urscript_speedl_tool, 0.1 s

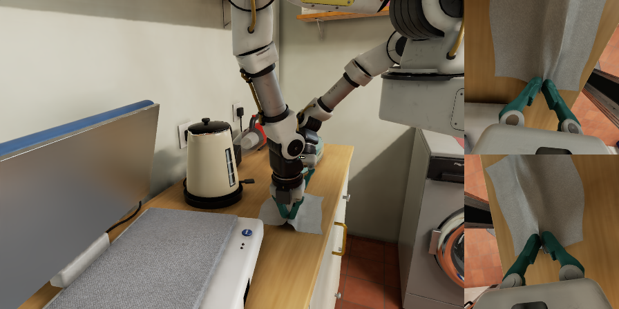R 179 369 788, -20 86 -47, -92 0 40, 2. L 119 371 637, 8 98 18, 92 0 -40, 1. Camera 409, -1 32 95, 100 5 0

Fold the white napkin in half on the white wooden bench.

speedl(in_tool([0.000, 0.000, 0.000, 0.00, 0.00, 0.00]), a=5) # right
rq_move(243) # right
speedl(in_tool([0.000, 0.000, 0.000, 0.00, 0.00, 0.00]), a=5) # left
rq_move(255) # left
